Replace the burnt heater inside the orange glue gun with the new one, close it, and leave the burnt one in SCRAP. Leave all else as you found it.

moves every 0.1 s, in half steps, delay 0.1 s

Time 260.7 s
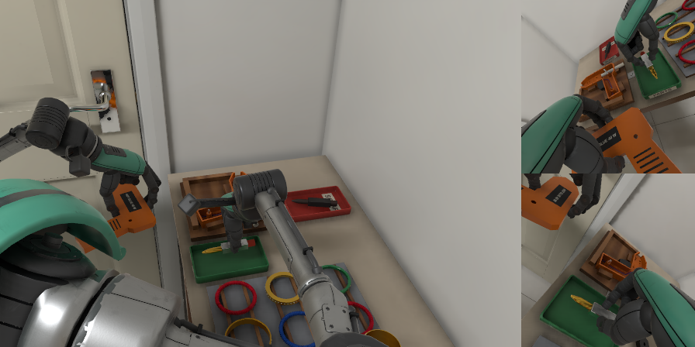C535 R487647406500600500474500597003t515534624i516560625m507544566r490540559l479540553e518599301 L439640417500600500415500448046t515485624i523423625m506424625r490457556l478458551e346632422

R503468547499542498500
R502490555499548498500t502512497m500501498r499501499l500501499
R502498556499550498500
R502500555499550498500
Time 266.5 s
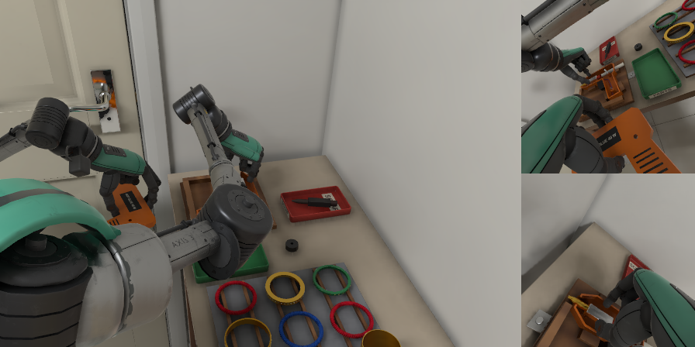C535 R490649457498600500597502525011t516528624i515564626m507545563r490543556l478542551e487608367 L439640417500600500415500448046t515484624i523423625m506423625r490457556l478458551e346632422

R508456461499502498500m500499507r500498506l501498505
R512460450m499499505r500499505l500498504
R510470455499502498500m499498505r500500503l501499506
R506482471499500498500m500499504r500500502
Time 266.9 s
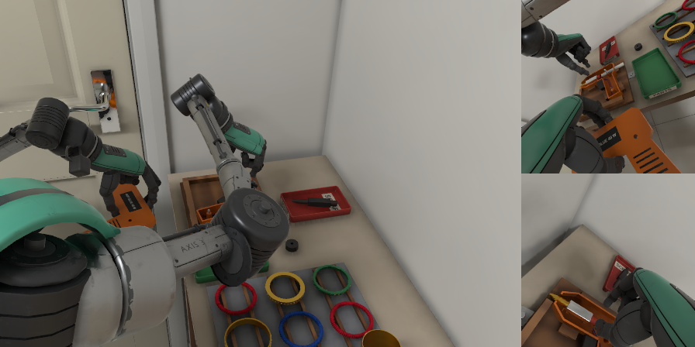C535 R492641449499600500597500524010t516529624i515565626m506543569r490541561l478539555e494607362 L439640417500600500414500448046t515484624i523423625m506423625r490457556l478458551e345632422

R502492486t499500501r500500502l501500504
Rm500500502r500500502l500500502
Rt499500500m500500502r500500502
Rm500501502r500500502
Rr500500502
